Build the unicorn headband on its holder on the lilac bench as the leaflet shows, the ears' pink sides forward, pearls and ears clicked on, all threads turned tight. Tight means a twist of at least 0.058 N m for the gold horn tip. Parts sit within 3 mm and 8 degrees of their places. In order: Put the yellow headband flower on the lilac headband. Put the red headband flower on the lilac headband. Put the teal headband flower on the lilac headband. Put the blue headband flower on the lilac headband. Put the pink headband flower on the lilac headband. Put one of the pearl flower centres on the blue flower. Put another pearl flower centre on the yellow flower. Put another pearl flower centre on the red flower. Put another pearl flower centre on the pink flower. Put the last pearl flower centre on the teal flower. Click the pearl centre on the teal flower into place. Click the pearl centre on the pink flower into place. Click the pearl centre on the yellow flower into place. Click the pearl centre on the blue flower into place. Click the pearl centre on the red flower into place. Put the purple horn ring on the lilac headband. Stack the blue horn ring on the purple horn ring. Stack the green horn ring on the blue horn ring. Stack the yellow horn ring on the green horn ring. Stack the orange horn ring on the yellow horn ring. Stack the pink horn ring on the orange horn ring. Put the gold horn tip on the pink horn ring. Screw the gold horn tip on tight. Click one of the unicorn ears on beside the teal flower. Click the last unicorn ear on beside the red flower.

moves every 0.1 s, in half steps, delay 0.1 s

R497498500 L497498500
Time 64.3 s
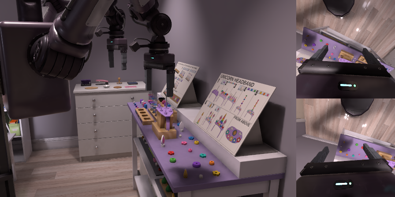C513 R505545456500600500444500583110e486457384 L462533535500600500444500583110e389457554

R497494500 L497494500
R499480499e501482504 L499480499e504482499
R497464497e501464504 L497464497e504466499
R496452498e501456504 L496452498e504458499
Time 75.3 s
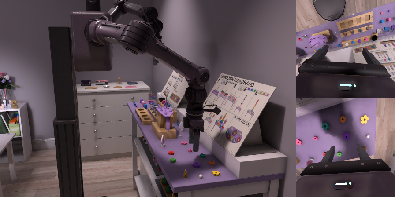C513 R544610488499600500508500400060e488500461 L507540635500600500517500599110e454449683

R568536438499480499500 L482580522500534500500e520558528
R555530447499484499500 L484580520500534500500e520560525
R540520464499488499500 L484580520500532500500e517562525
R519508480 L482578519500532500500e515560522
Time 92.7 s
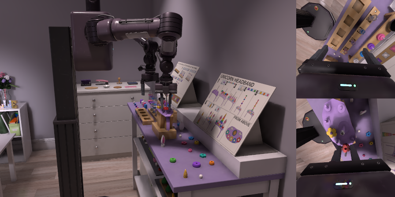C513 R519589566500600500599500490027e516490499 L499587646499600500574500567110e458482697

R499514499
R499508499500500500510
R499502499500500500507
hold
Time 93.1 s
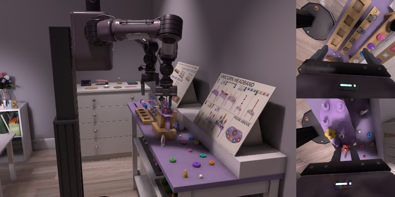C513 R519593566500600499600500490027e516491500 L499587646499600500574500567110e458482697

hold
hold
hold
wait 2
R496476498
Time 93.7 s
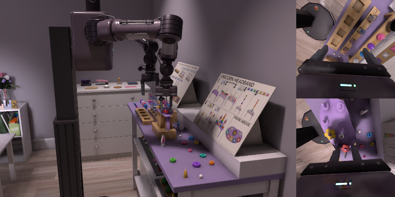C513 R519593566500600499600500490034e516491500 L499587646499600500574500567110e458482697

R499456496501502499506
R506460483500504500500
R518476467500508500500
R534504448500514500500
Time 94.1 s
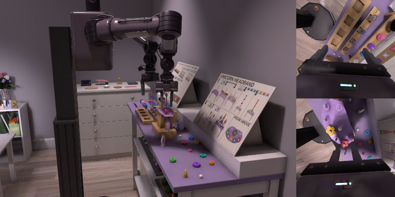C513 R520585564500600500599500488034e515488497 L499587646500600500574500567110e458482697

R546530431500518500500
R550542424500522500500
R550546422500522500500
R550546422500522500500
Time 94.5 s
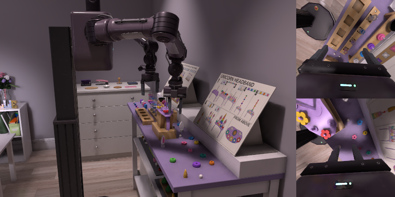C513 R531592549500600500596500473040e511490487 L499587646499600500574501567110e458482697

R549544423500522500500e484512474
R550544424501522499500
R550544424501520499500
R550544424499520499500
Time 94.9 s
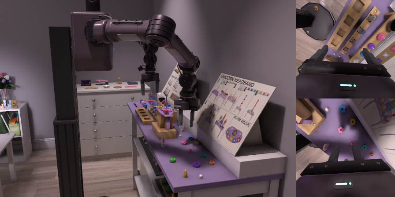C513 R542602531500600500591501457040e507494479 L499587646499600500574500567110e458483697

R550544424499522499500
R547544427500522500500
R544542433500520500500
R532540455500512497500
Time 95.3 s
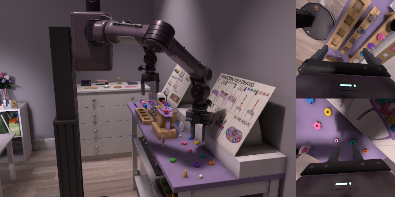C513 R553613515499600500582501443040e505499478 L499587646499600500574500567110e458483697

R515538475500506497500
R505522490
hold
hold
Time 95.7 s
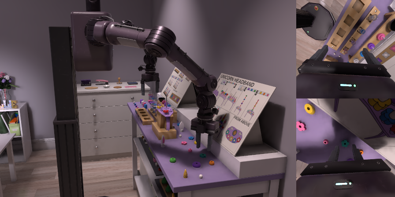C513 R557620509500600500580500440040e506503480 L499587646499600500574500567110e458483697

R496498501
hold
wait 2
R497498503
hold
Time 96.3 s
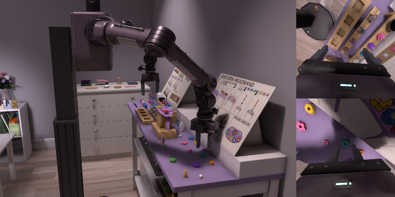C513 R557620509500600500580500440040e506503480 L499587646499600500574500567110e458483697

hold
hold
R497516500
R497532500
